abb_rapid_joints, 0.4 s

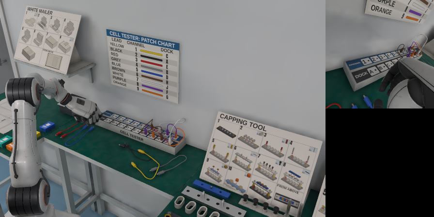R joints -23 26 93 154 -70 -38, 704 121 59, 23 8 -97, 31 -95 0, 9, tips 24 45 155, 25 89 157, 9 62 106, -14 57 94, -31 55 85. Torso joints 380. Base. Camera -620 -691 983, 83 26 -49, 29 -96 -1
MoveAbsJ [-22.9,25.6,93.4,153.8,-70.1,-37.6], vmax, fine, tool0;
g_MoveTo 8.8;
Set_thumb [24.0,45.2,154.6];
Set_index [24.7,88.8,156.6];
Set_middle [8.7,61.8,105.6];
Set_ring [-13.9,56.9,94.1];
Set_little [-30.6,55.2,84.5];
Set_torso [380.0];
Set_base [0.0,0.0,0.0];

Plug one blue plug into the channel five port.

MoveAbsJ [-23.1,31.2,90.8,153.6,-70.0,-33.2], vmax, fine, tool0;
g_MoveTo 10.7;
Set_thumb [24.1,43.8,154.6];
Set_index [24.0,90.1,156.6];
Set_middle [8.5,61.9,105.7];
Set_ring [-13.7,56.4,93.5];
Set_little [-30.3,55.1,84.6];
